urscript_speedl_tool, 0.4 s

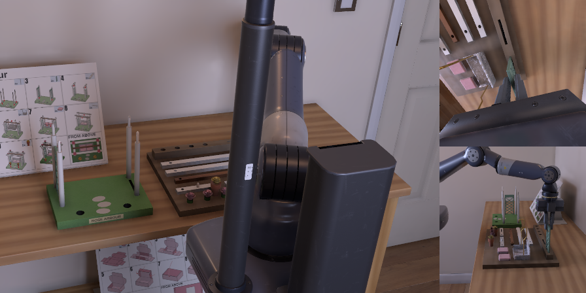R 218 868 1829, 1 100 0, -38 1 93, 12. Base. Camera 1021, 4 49 87, 100 -8 0

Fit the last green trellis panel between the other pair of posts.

speedl(in_tool([0.001, 0.001, -0.001, 0.00, 0.01, 0.01]), a=5)
rq_move(255)
set_base([0.000, 0.000, 0.000])
